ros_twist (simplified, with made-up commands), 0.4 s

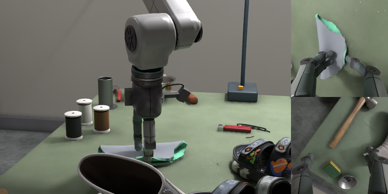R 677 35 144, 0 0 -100, 0 100 0, 126, tips 0 -75 146, 12 74 147, -12 74 147. L 351 561 34, -16 8 -98, 89 -43 -17, 29, tips 0 24 145, 12 -22 146, -12 -22 146. Camera 1051 92 367, -80 54 -26, 56 83 0

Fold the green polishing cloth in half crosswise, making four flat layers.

right_twist: {linear: {x: 0.000, y: 0.000, z: 0.000}, angular: {x: 0.00, y: 0.00, z: 0.00}}
right_gripper: {position: 0.126}
right_thumb: {thumb_x: 0.000, thumb_y: 0.000, thumb_z: 0.000}
right_index: {index_x: 0.000, index_y: 0.000, index_z: 0.000}
right_middle: {middle_x: 0.000, middle_y: 0.000, middle_z: 0.000}
left_twist: {linear: {x: 0.008, y: -0.002, z: 0.034}, angular: {x: -0.03, y: -0.05, z: 0.25}}
left_gripper: {position: 0.043}
left_thumb: {thumb_x: 0.000, thumb_y: 0.010, thumb_z: 0.000}
left_index: {index_x: 0.000, index_y: -0.011, index_z: 0.000}
left_middle: {middle_x: 0.000, middle_y: -0.010, middle_z: 0.000}
